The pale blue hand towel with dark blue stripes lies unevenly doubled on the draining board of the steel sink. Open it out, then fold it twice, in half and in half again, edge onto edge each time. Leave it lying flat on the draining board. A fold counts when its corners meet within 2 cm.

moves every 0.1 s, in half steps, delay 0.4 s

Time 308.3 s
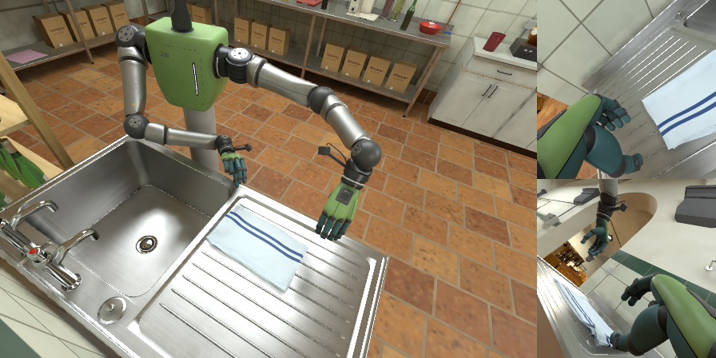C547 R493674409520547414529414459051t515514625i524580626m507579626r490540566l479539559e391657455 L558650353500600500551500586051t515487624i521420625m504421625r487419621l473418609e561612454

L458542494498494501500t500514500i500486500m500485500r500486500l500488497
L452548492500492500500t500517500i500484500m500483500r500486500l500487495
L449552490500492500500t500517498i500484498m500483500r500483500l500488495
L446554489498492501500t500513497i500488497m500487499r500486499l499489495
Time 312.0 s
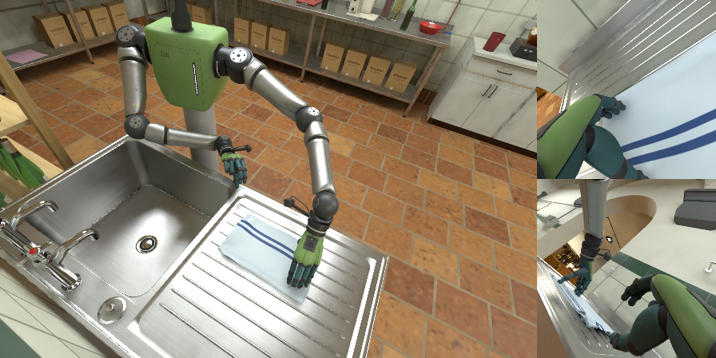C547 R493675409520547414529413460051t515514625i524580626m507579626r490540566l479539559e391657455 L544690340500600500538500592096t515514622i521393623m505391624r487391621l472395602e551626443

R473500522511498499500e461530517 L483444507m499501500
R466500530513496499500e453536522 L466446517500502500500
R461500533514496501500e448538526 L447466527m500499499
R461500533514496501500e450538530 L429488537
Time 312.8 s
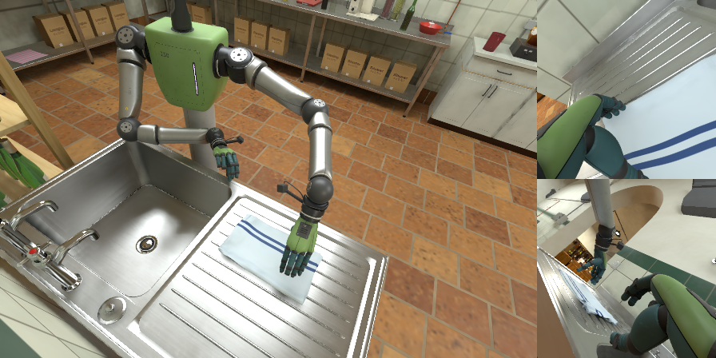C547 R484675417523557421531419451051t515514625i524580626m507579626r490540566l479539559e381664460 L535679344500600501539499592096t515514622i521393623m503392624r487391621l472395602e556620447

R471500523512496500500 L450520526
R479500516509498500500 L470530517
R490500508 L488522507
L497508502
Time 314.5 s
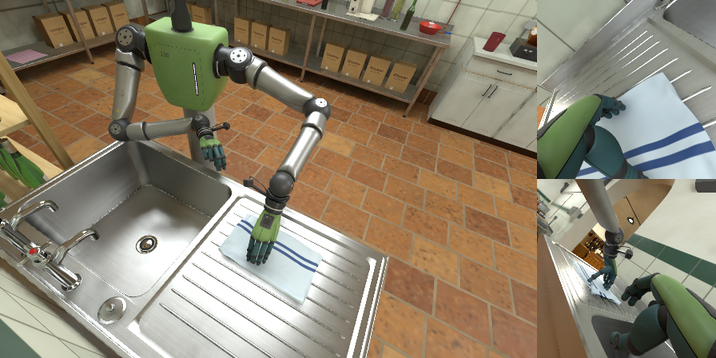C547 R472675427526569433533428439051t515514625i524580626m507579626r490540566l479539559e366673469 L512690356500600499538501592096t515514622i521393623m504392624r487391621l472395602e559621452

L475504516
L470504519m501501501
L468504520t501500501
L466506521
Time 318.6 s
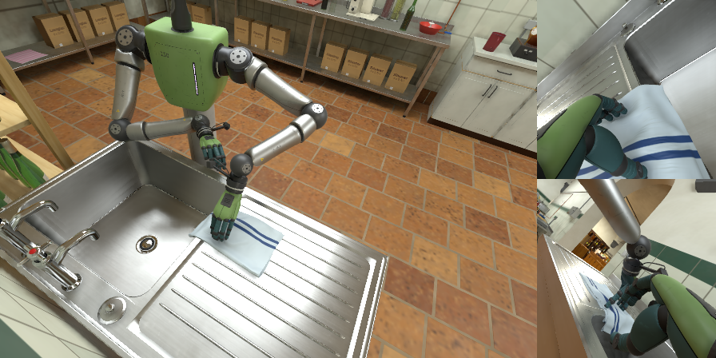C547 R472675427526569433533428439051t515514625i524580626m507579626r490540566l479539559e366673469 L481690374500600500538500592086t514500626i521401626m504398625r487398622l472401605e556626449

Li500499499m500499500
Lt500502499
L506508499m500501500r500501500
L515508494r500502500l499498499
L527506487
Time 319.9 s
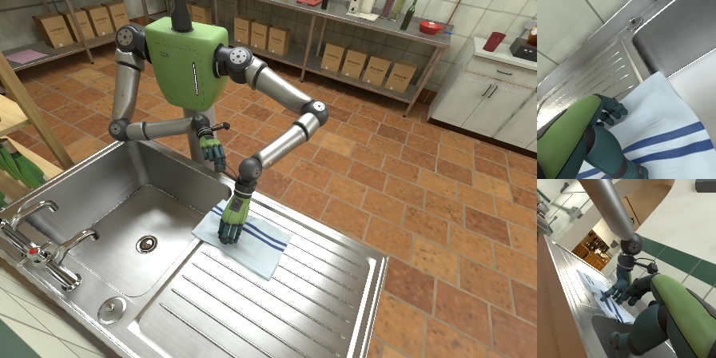C547 R472675427526569433533428439051t515514625i524580626m507579626r490540566l479539559e366673469 L489690370500600500539500592087t515504624i521403625m504401625r487407622l473410609e558624451

L538504481m500501501
L537506480
L531506482
L523506487
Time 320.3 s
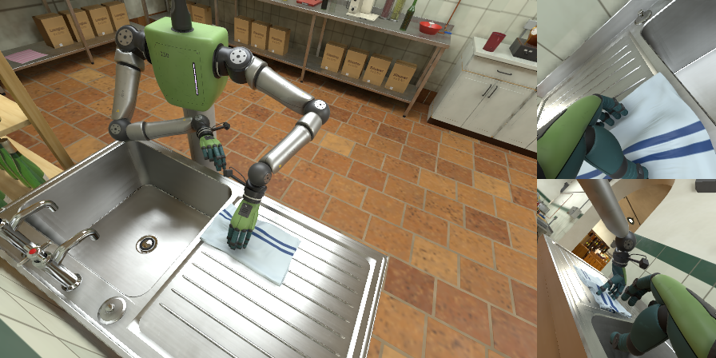C547 R472675427526569433533428439051t515514625i524580626m507579626r490540566l479539559e366673469 L497690365500600500539500592086t515504624i521404625m504402625r487408622l473410609e558623452

L513506495
L506506499
hold
hold
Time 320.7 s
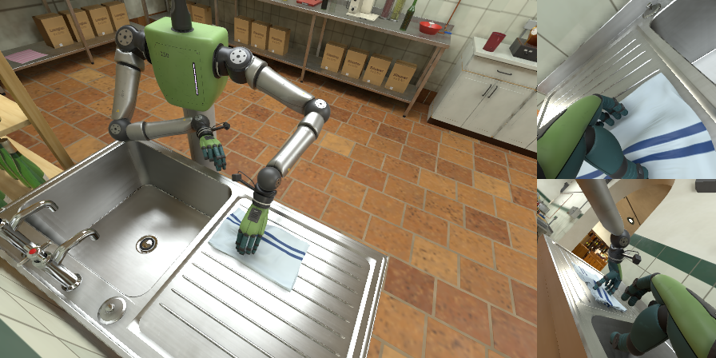C547 R472675427526569433533428439051t515514625i524580626m507579626r490540566l479539559e366673469 L504690361500600500539500592085t515503624i521404625m505402625r487408622l472408608e559623452

hold
Li500499500m499500500r500499500l500498499
Lt500505499i500494499m499495500r500492500l500492497
Lt500511497i500489497m500490498r500487499l500488494
Lt500512496i500488497m500488498r500486498l499484492
Lt500510497m500490498r500488498
Lt499507498m500493499
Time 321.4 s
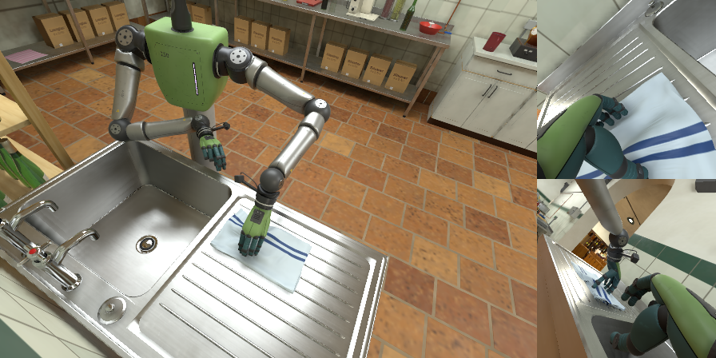C547 R472675427526569433533428439051t515514625i524580626m507579626r490540566l479539559e366673469 L505690360500600500538500592086t515504624i521403625m504402625r487408622l473409608e559623452

Lt499502499m500496499
Lt500499500
hold
L499502498
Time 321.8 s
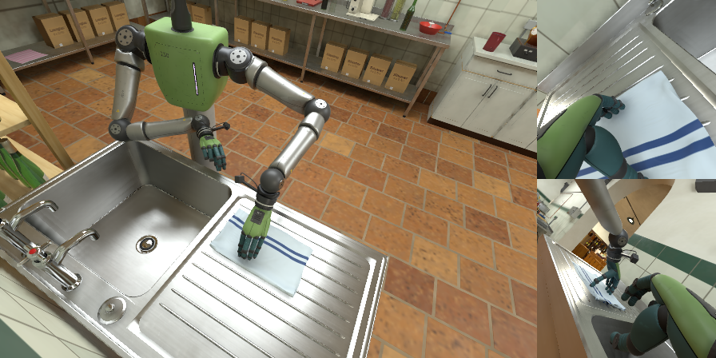C547 R472675427526569433533428439051t515514625i524580626m507579626r490540566l479539559e366673469 L505691360500600500538500592096t515517621i521390622m504389623r487390620l472394601e559623452

Lm500501500
L500502500
Lm500502501
hold
Lm500502501
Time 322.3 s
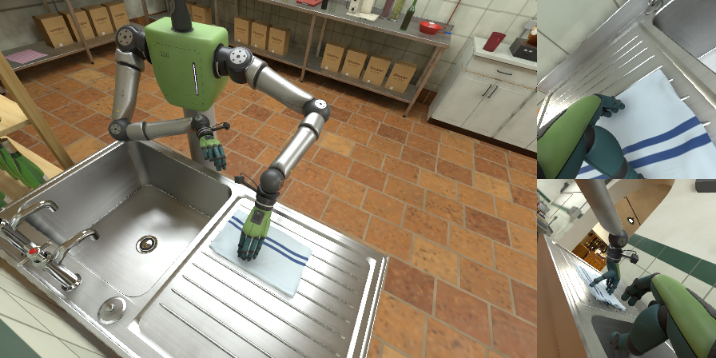C547 R472675427526569433533428439051t515514625i524580626m507579626r490540566l479539559e366673469 L505691360500600500538500592096t515517620i521390622m504387622r487389620l472393601e559623452

R501496497503500501500 L500492500
R502486495507502501500 L500470500m500503501
R502476492512506500500 L504444500
R502468487516508500500 L513428499m500501500
R504464479521510497500 L530426497500502500500m500499500
R504464470525512495500e535480476 L553440493
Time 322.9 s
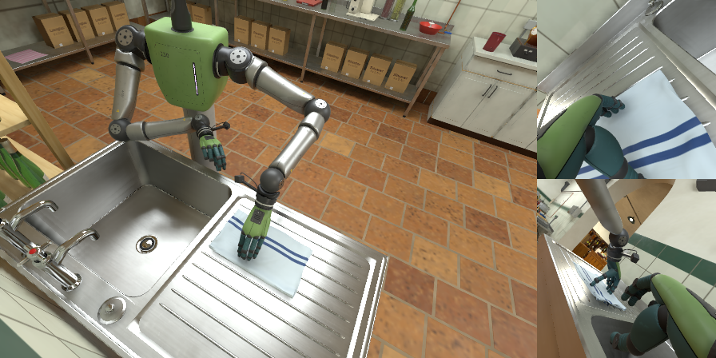C547 R472675427526570434533429438051t515514625i524580626m507579626r490540566l479539559e366673469 L505690360500600500538500592096t515517621i521390622m504389623r487389620l472393601e559623452

R503466464528514493500e531464462 L571452492500502500500
R505466463528514493500e527456458 L576458492
R504468461528512493500e525454459 L577458491500502500500
R502468462528512493500e522452462 L577458491500504500500
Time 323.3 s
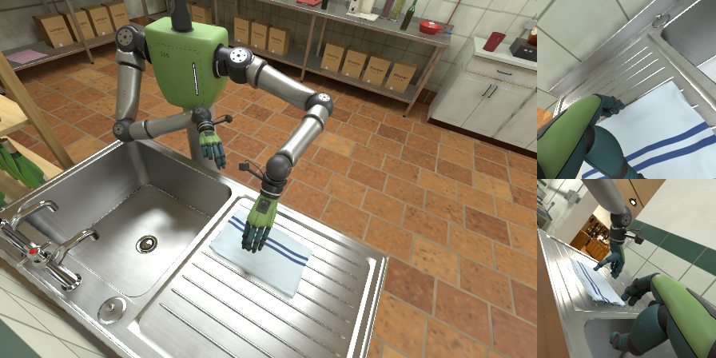C547 R473668424523579443528438426051t515514625i524580626m507579626r490540566l479539559e371672467 L510675360500600500539500592096t515517621i521390622m504389623r487389620l472393601e561619455

R502468462528514493500e523450464 L577458491
R503468464527514494500e523448467 L576458492500502500500
R503468464527512494500e519448469 L576460492500502500500
R503470464527512494500e517448470 L574460493500502500500
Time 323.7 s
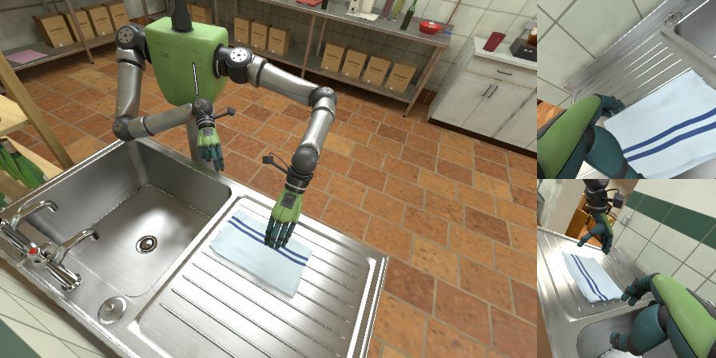C547 R474661416522588459518455413051t515514625i524580626m507579626r490540566l479539559e377663458 L527665358500600500541500591096t515517621i521390622m504389623r487389620l472393601e564615459

R501476469525512495500e514452476 L563466494500502500500
R502480476519508496500e510462481 L550474495
R500486484511506496500e506476490 L532482496
R501492493
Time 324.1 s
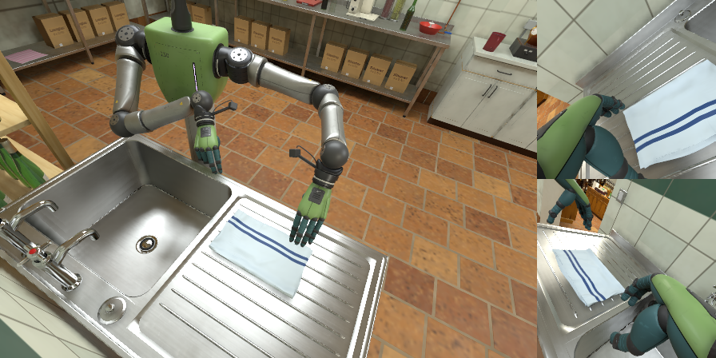C547 R474654409523594476507474404051t515514625i524580626m507579626r490540566l479539559e382652451 L544656356500600500542500591096t515517621i521390622m504389623r487389620l472393601e565613460

hold
R500500500
hold
L500500500
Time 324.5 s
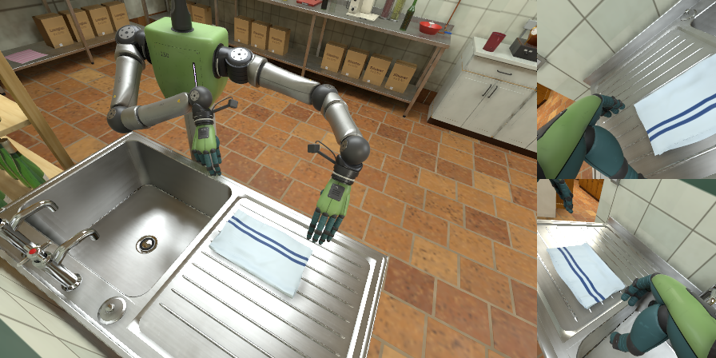C547 R475651405525596487500486401051t515514625i524580626m507579626r490540566l479539559e384644447 L553651355500600500543500590096t515517621i521390622m504389623r487389620l472393601e564612459

hold
hold
hold
L500500500500502500500
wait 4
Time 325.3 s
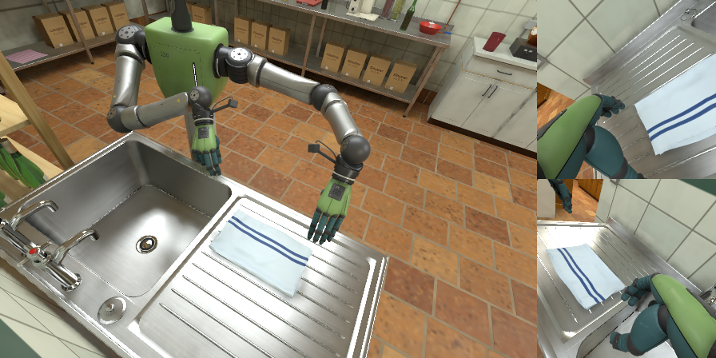C547 R475651405525596487500486401051t515514625i524580626m507579626r490540566l479539559e384644447 L553651355500600500543500590096t515517621i521390622m504389623r487389620l472393601e564612459

hold
hold
hold
hold
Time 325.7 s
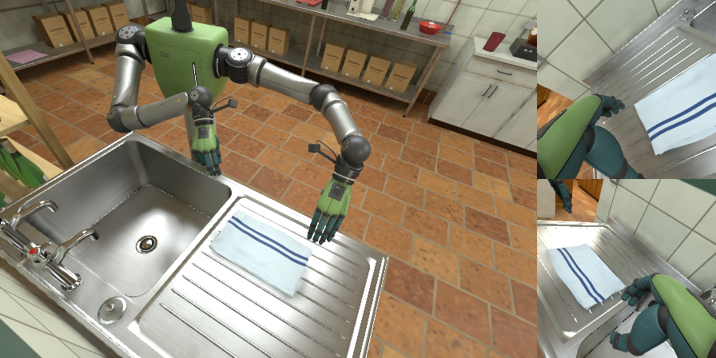C547 R475651405525596487500486401051t515514625i524580626m507579626r490540566l479539559e384644447 L553651355500600500544500590096t515517621i521390622m504389623r487389620l472393601e564612459

hold
hold
hold
hold
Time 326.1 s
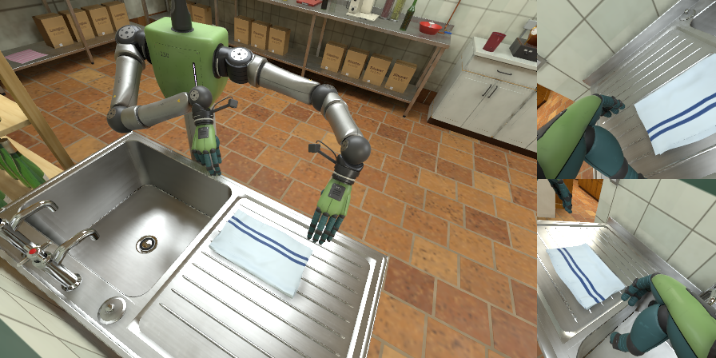C547 R475651405525596487500486401051t515514625i524580626m507579626r490540566l479539559e384644447 L553651355500600500544500590096t515517621i521390622m504389623r487389620l472393601e564612459

done
